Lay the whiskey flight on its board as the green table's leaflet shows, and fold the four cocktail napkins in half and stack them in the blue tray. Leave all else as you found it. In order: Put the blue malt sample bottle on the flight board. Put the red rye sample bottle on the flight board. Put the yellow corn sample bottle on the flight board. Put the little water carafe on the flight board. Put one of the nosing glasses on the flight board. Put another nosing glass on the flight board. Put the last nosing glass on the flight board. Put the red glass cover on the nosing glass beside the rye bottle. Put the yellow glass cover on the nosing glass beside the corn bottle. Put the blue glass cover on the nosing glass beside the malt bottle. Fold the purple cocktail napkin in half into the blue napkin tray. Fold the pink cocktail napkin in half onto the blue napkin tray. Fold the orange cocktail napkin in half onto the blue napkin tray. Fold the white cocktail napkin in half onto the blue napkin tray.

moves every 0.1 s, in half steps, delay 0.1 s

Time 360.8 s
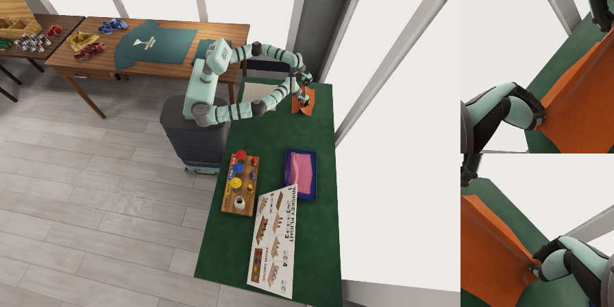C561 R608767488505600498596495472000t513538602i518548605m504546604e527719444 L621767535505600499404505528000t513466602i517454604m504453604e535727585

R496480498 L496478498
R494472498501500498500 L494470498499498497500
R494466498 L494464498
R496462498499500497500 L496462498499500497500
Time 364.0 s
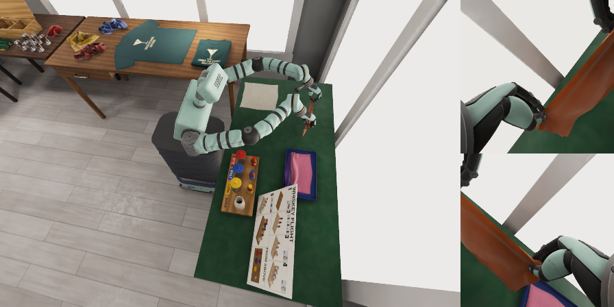C561 R599743423510600497593490465000t513538602i518548605m504546604e513708385 L616743469510599497407510535000t513466602i517454604m504453604e533716524

B500483495
hold
hold
hold
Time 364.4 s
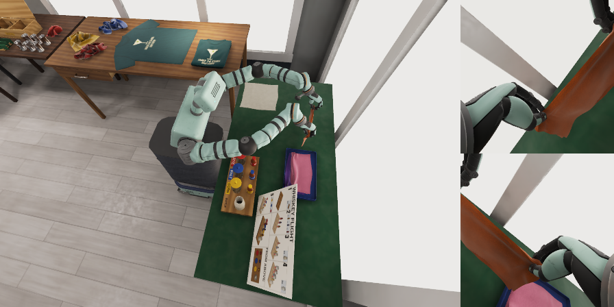C561 R597743415509600497593490464000t513538602i518548605m504546604e511708380 L615743460510599497407510536000t513466602i517454604m504453604e533716518

hold
hold
hold
hold
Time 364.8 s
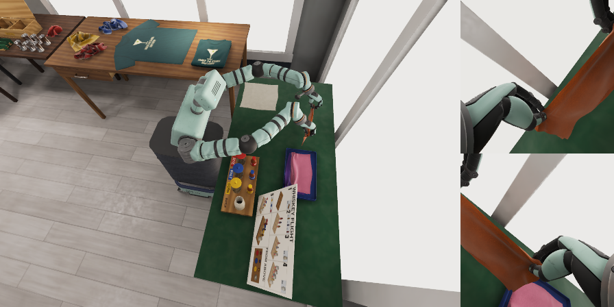C561 R597743415509600497593490464000t513538602i518548605m504546604e511708380 L615743460510599497407510536000t513466602i517454604m504453604e533716518

hold
hold
hold
hold
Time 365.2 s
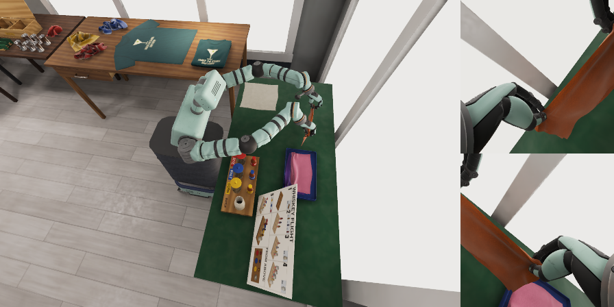C561 R598743416509600497593490464000t513538602i518548605m504546604e511708380 L615743461510599497407510536000t513466602i517454604m504453604e533716518

hold
L496496498
hold
R496496494 L496496494
R497496488499500497500 L496496490499500497500
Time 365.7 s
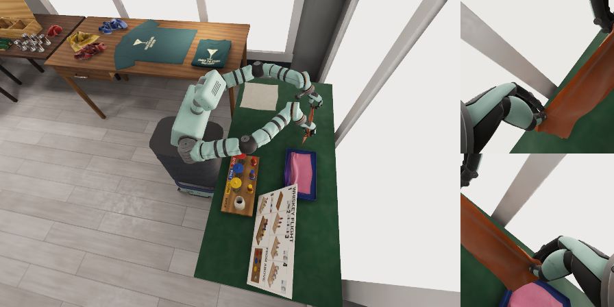C561 R598743415509599497593490464000t513538602i518548605m504546604e511708380 L615743460510599496407510536000t513466602i517454604m504453604e533716518

R498496480 L494496482500500496500
R498496473500498496500 L494496474498498495500
R500496463499498493500 L493494465496498494500
R501496457497498492500 L492494458497498492500
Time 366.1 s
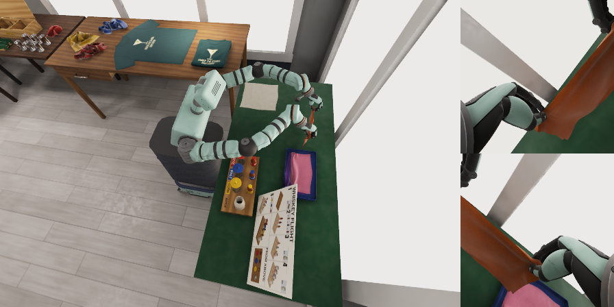C561 R598743410513599496593486465000t513538602i518548605m504546604e511708374 L614743455513599495408514535000t513466602i517454604m504453604e534716516

R503496451496498490500 L492494453498498490500
R503496447496498490500 L492494451496498490500
R503494447498498490500 L491496449496498490500
R503496447498498490500 L491496449496498490500
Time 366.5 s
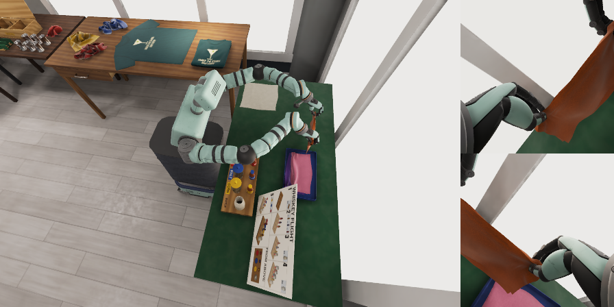C561 R600742400520598493592479466000t513538602i518548605m504546604e509708366 L614742446520598493408521533000t513466602i517454604m504453604e535717513

R502496449495498491500 L491496449496498490500
R504494450495498491500 L493496449496498490500i500508497
R504496450496498490500e489506469 L493496449496498490500
R503496447496498490500e487504469 L495496450496498490500
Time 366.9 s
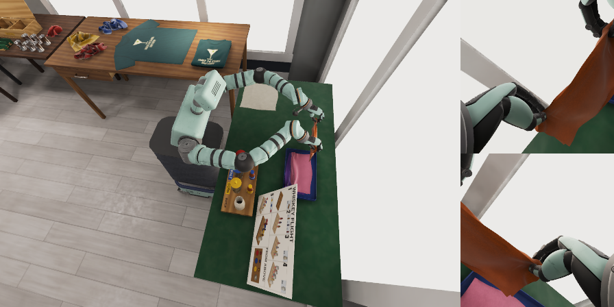C561 R602742387528596490590470469000t513538602i518548605m504546604e506709355 L613742433529595490410530531000t513466602i518454604m504453604e536718505

R503496447498498490500 L497496451498498490500
R505496448498498490500 L497496451498498490500e499502456
R504498450496500490500 L499498452496500490500
R502500449496500490500 L501498452496500490500
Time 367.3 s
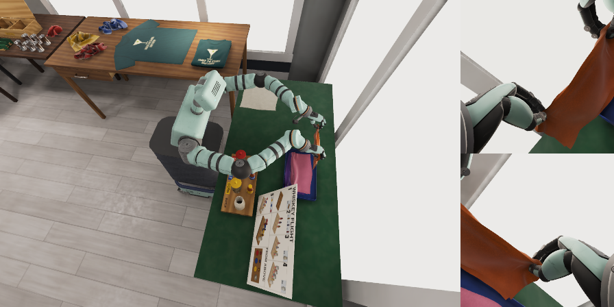C561 R604742375535593488588463471000t513538602i518548605m504546604e502710348 L614742421536593488412538529000t513466602i518454604m504453604e536718496

R504502450498498490500 L503502451498498490500
R504500450498498490500 L503500451498498490500
R504500450498500490500 L503500451496500490500
R503500451498500490500 L502500453496500490500
